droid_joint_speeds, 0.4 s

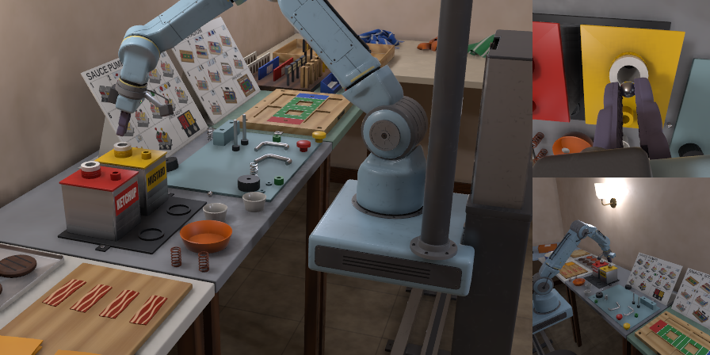R joints 9 38 30 91 -40 46 5, 656 110 181, 29 8 -95, 27 -96 1, 11. Torso joints 513. Base. Camera -178 1432 688, 32 -87 -38, -94 -34 -1

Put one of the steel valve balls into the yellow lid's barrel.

[-0.02, 0.02, -0.02, 0.02, -0.01, -0.04, 0.03, 1.00, 0.000, 0.000, 0.000, 0.000]
